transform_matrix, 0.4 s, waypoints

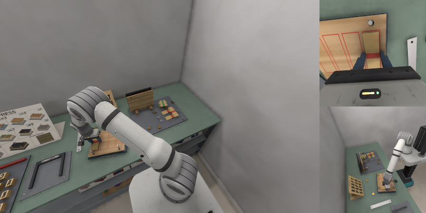R 521 385 911, 0 -1 -100, 23 97 -1, 44. Base. Camera -3 116 1644, 64 -29 -71, -42 -91 0
matrix: -0.973 0.232 -0.001 0.521 0.232 0.973 -0.005 0.385 0.000 -0.006 -1.000 0.911; gripper: 0.044
base: 0.000 0.000 0.000

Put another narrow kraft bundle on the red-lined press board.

matrix: -0.974 0.228 -0.002 0.520 0.228 0.974 -0.006 0.378 0.001 -0.006 -1.000 0.929
